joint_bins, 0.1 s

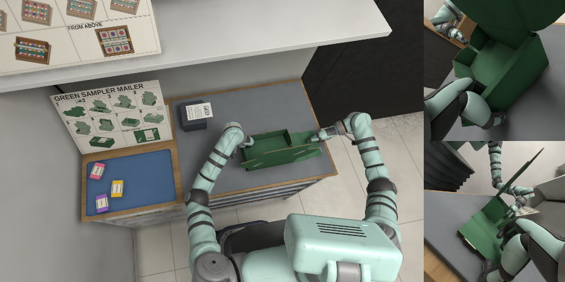R joints 36 48 -8 67 144 -117 -48, 493 -315 19, -1 34 -94, -3 94 34, 29, tips 12 12 90, 13 69 91, 6 37 62. L joints 56 14 -28 80 86 -109 -9, 528 12 24, 9 18 -98, -4 98 18, 13, tips 13 -25 104, 17 -49 104, 3 -52 105. Torso joints 219. Base. Camera 164 220 1060, 37 -7 -93, -18 -98 0

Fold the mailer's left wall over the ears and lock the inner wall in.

126 127 129 134 125 133 130 97 128 128 128 128 128 128 128 128 128 128 128 128 128 128 128 128 29 128 128 128 128 128 128 128 128 128 128 128 128 128
